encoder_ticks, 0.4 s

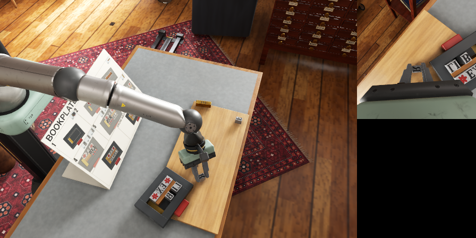R joints 5 77 24 39 -51 56 -110, 825 -31 44, 29 -30 -91, -72 -69 0, 25. Torso joints 594. Base. Camera 903 -435 927, -21 56 -80, 95 32 -3
2101,2926,2319,2492,1471,2683,800,25,594,0,0,2048

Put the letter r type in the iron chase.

2103,2905,2315,2471,1502,2755,852,20,594,0,0,2048
